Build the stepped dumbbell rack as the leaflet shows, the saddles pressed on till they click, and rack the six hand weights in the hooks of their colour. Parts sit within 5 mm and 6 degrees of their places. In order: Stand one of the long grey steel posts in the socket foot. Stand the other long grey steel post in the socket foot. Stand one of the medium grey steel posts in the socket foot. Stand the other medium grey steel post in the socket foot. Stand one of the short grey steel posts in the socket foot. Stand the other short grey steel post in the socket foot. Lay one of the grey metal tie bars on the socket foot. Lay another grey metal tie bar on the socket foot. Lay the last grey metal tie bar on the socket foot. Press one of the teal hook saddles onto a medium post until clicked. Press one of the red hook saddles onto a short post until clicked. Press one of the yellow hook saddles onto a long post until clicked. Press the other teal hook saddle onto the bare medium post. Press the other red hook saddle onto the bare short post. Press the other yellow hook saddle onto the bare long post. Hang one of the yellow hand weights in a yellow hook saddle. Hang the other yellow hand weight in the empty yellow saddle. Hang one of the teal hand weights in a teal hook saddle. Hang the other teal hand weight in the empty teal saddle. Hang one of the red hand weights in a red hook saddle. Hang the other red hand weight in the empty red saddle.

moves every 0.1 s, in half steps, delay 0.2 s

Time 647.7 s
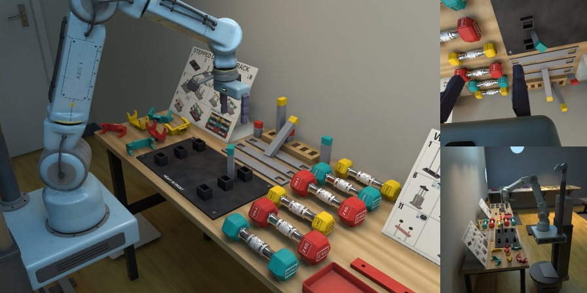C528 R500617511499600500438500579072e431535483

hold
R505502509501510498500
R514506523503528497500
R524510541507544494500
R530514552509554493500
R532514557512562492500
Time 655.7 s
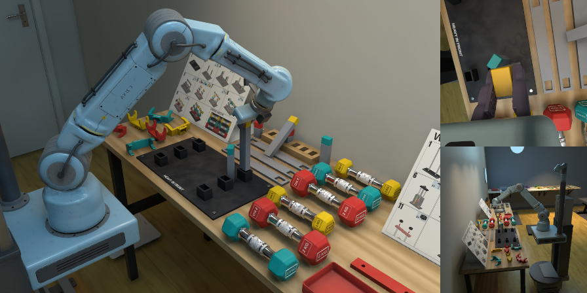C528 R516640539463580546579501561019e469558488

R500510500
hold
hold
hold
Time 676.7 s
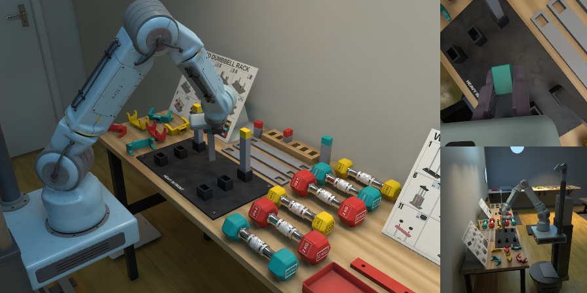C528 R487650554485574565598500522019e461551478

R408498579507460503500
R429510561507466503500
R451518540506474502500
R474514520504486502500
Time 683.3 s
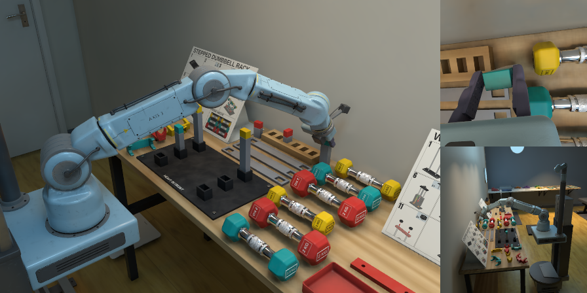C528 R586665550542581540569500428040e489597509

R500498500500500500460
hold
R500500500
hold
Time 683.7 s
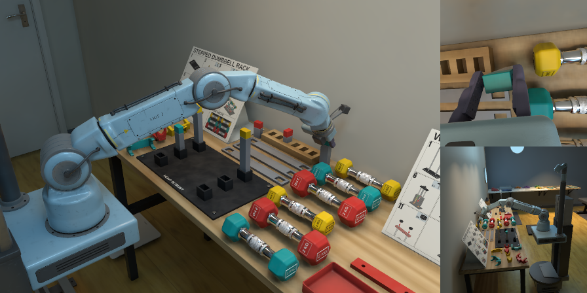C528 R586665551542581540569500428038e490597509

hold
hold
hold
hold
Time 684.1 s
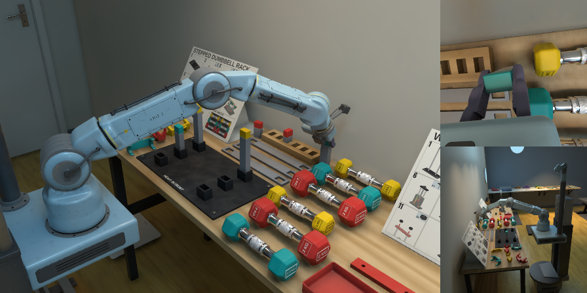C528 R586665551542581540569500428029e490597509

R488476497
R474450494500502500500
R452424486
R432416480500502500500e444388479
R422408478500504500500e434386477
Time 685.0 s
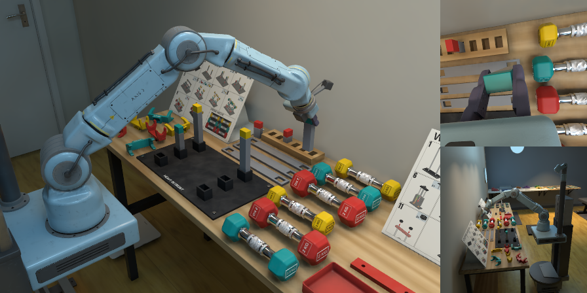C528 R568641546544581539567500426029e473567505

R405432467
R402434465499502502500
R400434464499502502500
R400436464499504502500
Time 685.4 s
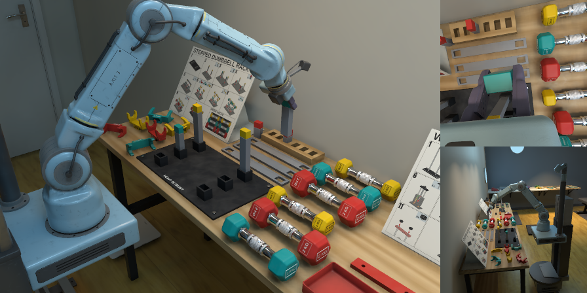C528 R549625540545581538566499424029e454549499

R401440463
R399456462502502501500
R403484463502502501500
R427540472499502502500
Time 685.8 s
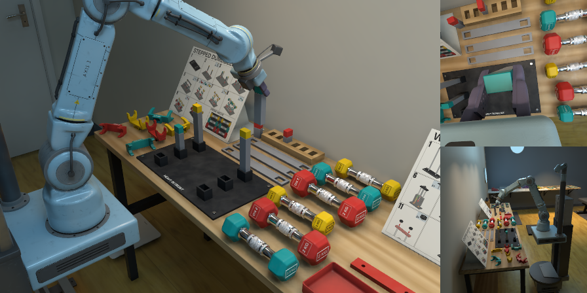C528 R527611532545581537564499423029e432537491

R451586482499502502500
R474596489
R482576490500502500500
R484564491
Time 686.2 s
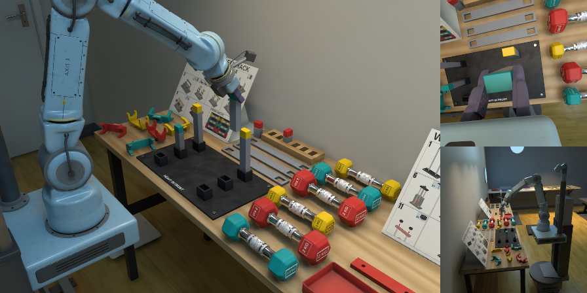C528 R511617526545581537563500422029e421533485

R488556493e535506489
R492540494e530506485
R493528495e521506487
R492524499500500500500e518506488
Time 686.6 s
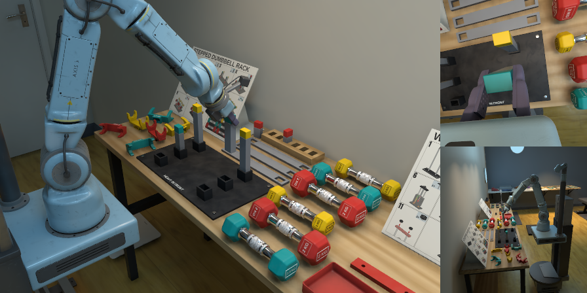C528 R507632524546581537562500422029e428534485

R494522500e521504487
R494522498e519504491
R495524496499500502500e516506498
R493524497e511506509
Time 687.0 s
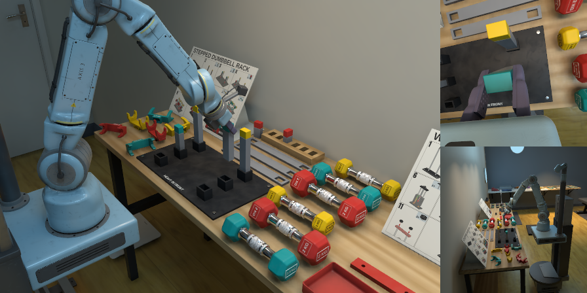C528 R506638524546581537562500422029e433536482

R493522497e509504519
R494522498e507504525
R494528498500502500500e510508528
R490542498
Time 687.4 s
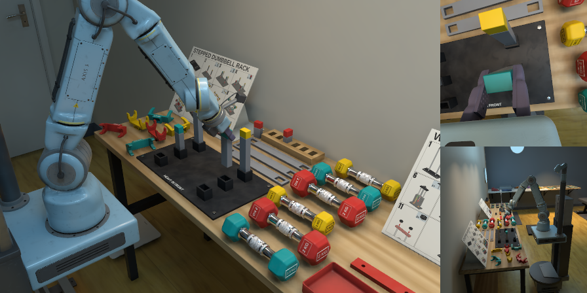C528 R505643523545581536562500422029e435537483

R489546495
R493528497
hold
hold
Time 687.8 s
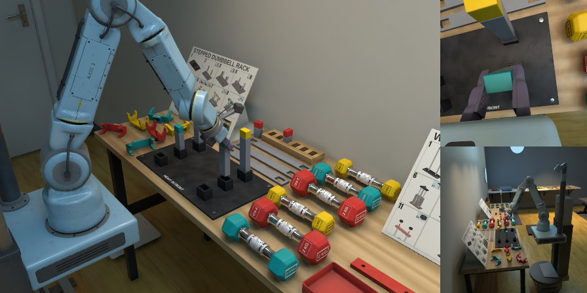C528 R503651522546581536562500421029e439539491

R500500500
hold
R504504500
R504506500501500498500
R504508502
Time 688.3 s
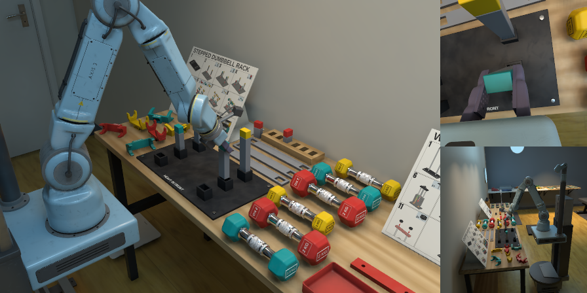C528 R503652522546581536562500421029e439540492

R500510500
R500512500
R500510500
R500506500
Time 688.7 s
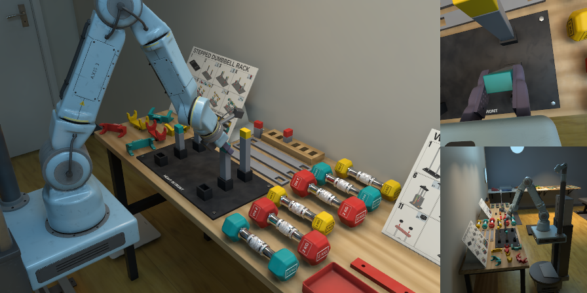C528 R504654522547581536561500421029e441541494

hold
hold
hold
R500518500
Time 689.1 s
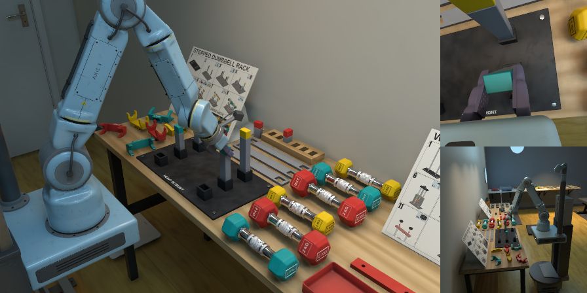C528 R504655522547581536561500421029e442542495

R500534500
R499534502
R500522500
R500512500
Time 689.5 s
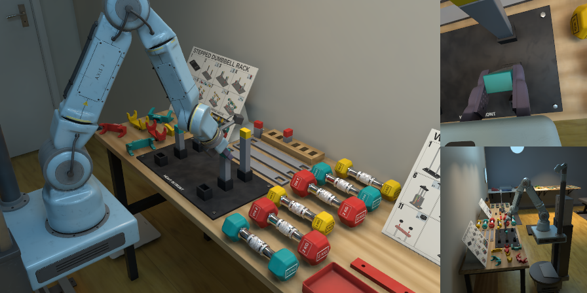C528 R504659522546581536562500421029e445544498

hold
hold
R501500498500500500510
R503500499
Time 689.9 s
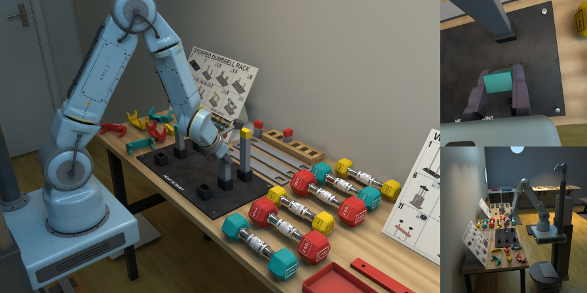C528 R504662522547581536562500421029e448545500

hold
hold
hold
hold
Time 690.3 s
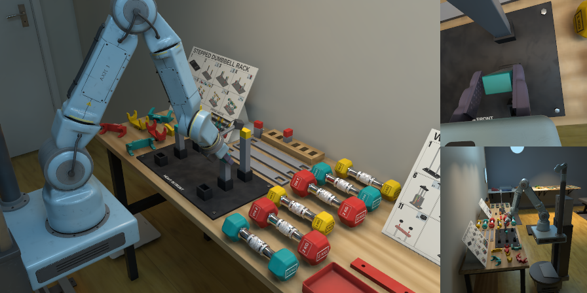C528 R504662522547581536562500421039e448546500

hold
R493476495
R489448491
R489428491
R494420498
R501430503
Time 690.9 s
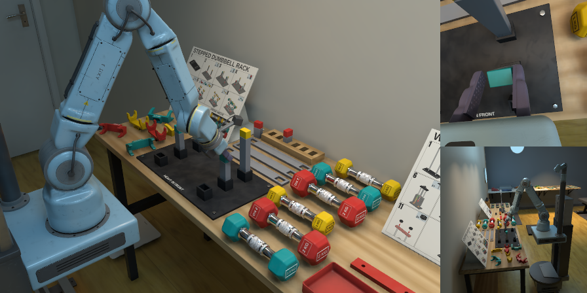C528 R503657521547581536562500421039e443542496

R508458508
R513478514
R513482516
R511480515
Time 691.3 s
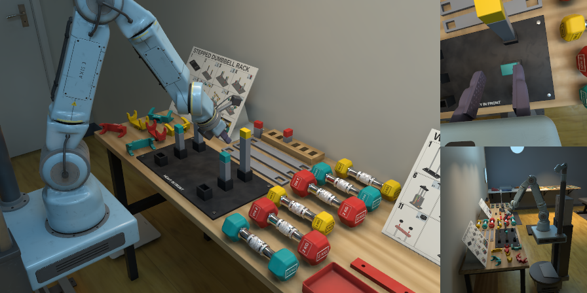C528 R503643522547581536561500421039e433536486

R513482516e507500477
R513482514
R513480514
R514480519
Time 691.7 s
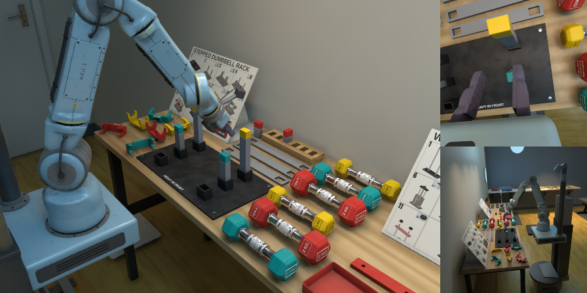C528 R505639525546581536562500421039e433536482

R529486538e504506541
R549494564e528518551
R563506577e545528562
R568518587e553536576
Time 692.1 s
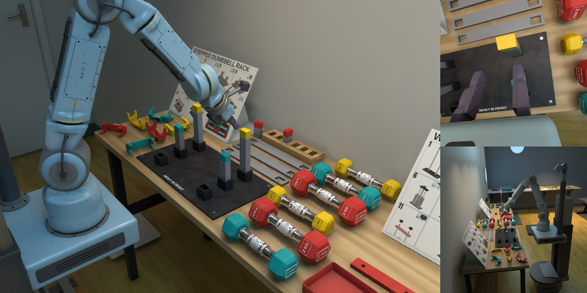C528 R509635530546581536562500421039e433536486

R570528590501500498491e556546584
R574534592e555556586
R572536591502500501500
R571538589
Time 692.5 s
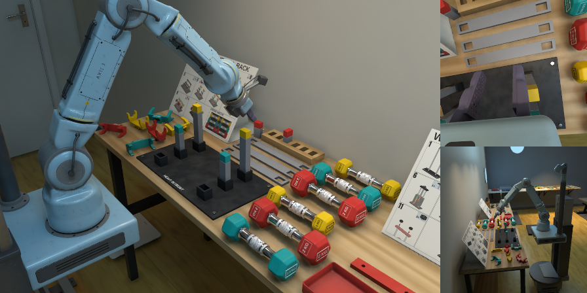C528 R524639548546581536562500421037e444544502

R571542589
R571546589
R570552586
R564562579
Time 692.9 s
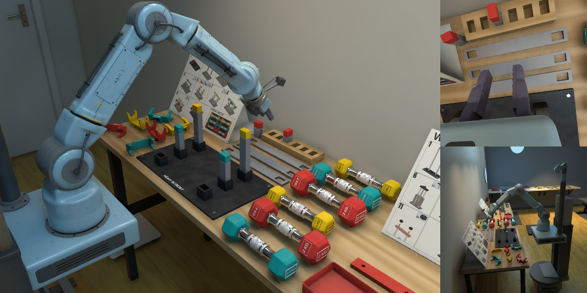C528 R539647567546581536562500421030e454559521

R552566563
R533562540
R516546518
R507522505
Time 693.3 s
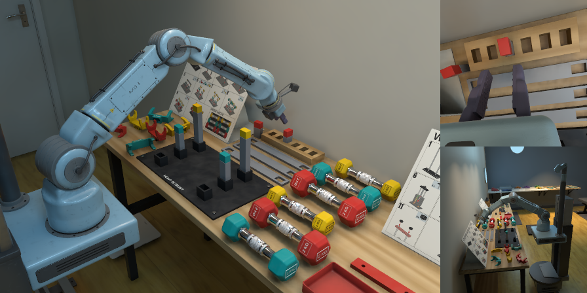C528 R553660584546581536562500421030e463580536

R503506499
hold
hold
R506518507
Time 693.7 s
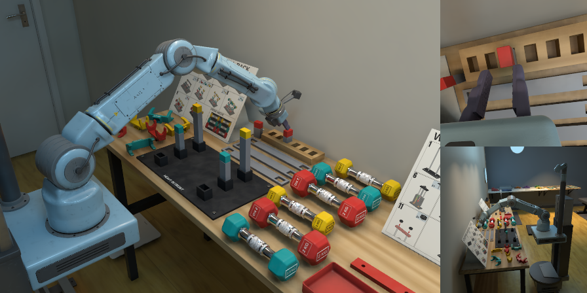C528 R555666586546581536562500421030e466585537

R512532512
R520542515
R520536515
R513528514
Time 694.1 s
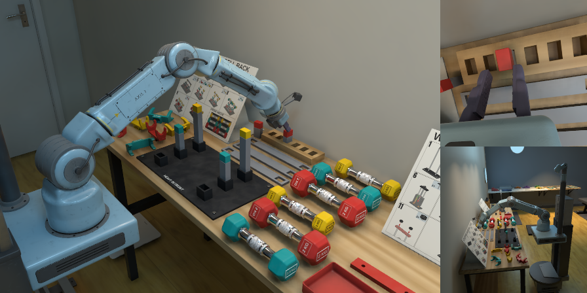C528 R556669588546581536562500421030e467589538

R508518512
R502508505
hold
R500500500
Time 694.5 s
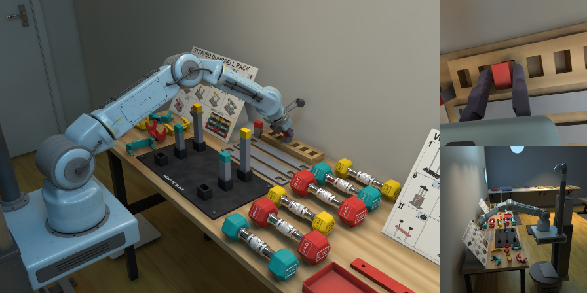C528 R559675590546581536562500421030e470596540

R500498500500500500470
hold
R499500502
hold
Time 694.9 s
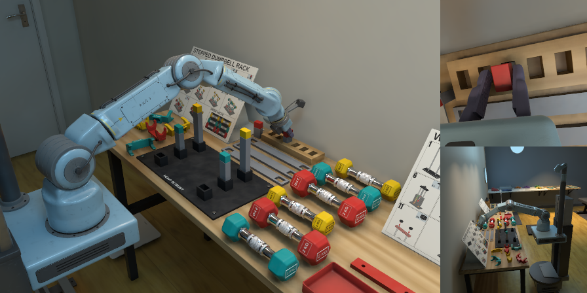C528 R559676591546581536562500421028e470597540

hold
hold
hold
hold
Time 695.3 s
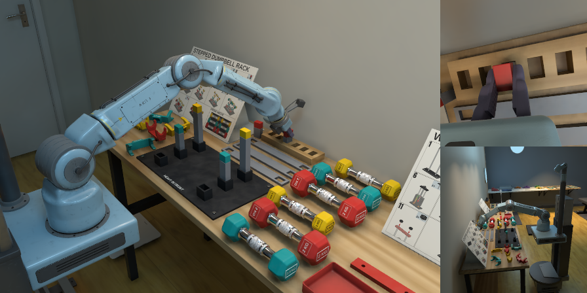C528 R559676591546581536562500421019e470597541

R500476500
R496448498500498500500
R481426494496488500500
R457424488491476505500
R423434483488468508500
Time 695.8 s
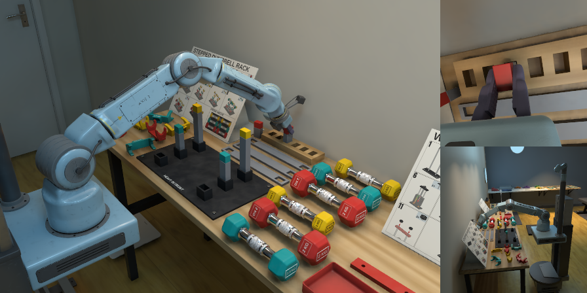C528 R559671591546581536562500422019e468594540

R395450476486462507500e460400455
R379460473487458505500
R376464470489458506500
R377470472491458507500
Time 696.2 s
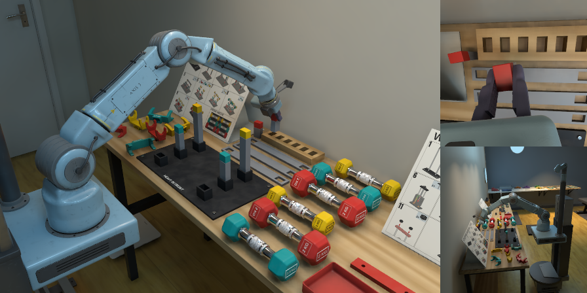C528 R544657587535585539578497437019e462576533

R378472470492458508500
R376472470494458508500
R373472471495458507500
R378472470498460506500
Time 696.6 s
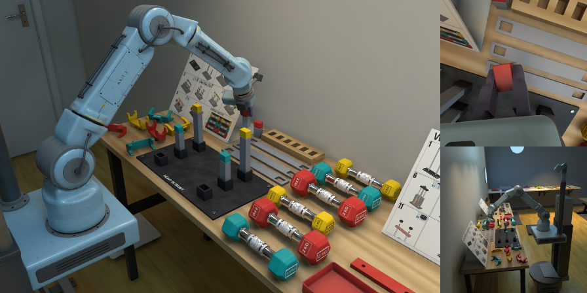C528 R518650581519589541593497464019e452558522

R378472470500458506500
R378472470502458505500
R378474470502458505500
R376482470505456504500
